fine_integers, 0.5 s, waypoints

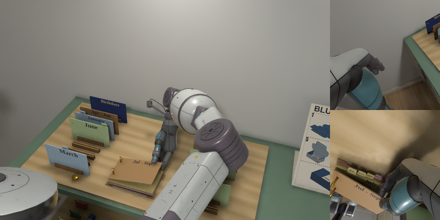R 683 -193 71, -99 16 -5, 2 -20 -98, 0, tips 21 48 153, 34 68 155, 9 68 154. L 632 493 242, 0 0 -100, -100 0 0, 119, tips 21 13 152, 30 -130 154, 6 -130 154. Base. Camera -190 -407 985, 78 16 -61, 21 -98 1
68307,-19304,7054,-14516,-10103,12167,0,2110,4845,15291,3383,6814,15455,920,6837,15388,63198,49291,24246,22208,-22217,-7,11900,2136,1350,15194,2994,-12958,15360,576,-13009,15448,0,0,0

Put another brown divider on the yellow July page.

67999,-19344,7465,-15647,-11189,11181,813,2110,4295,15310,3324,7382,15476,934,7414,15414,63157,49300,24259,22206,-22222,-6,11900,2136,1350,15194,2994,-12958,15361,576,-13009,15448,-3,2,0
